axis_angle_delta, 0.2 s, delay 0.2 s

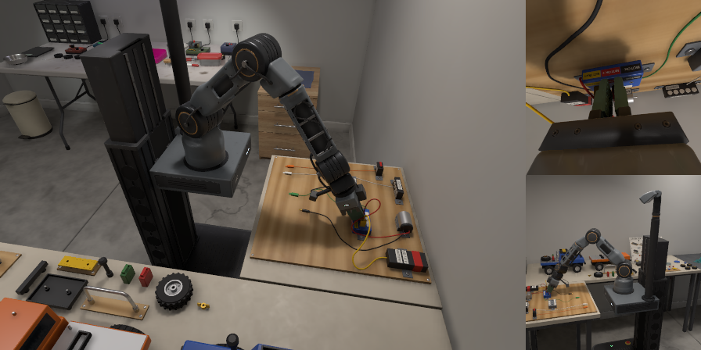R 576 -158 41, 49 1 -87, -1 100 0, 8. Base. Camera 428 -839 707, -15 76 -63, 98 19 -1

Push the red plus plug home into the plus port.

position: -0.2 0.1 -0.6; rotation: 0.26 0.97 -0.01 1.4; gripper: 0.0
base: 0.0 0.0 0.0
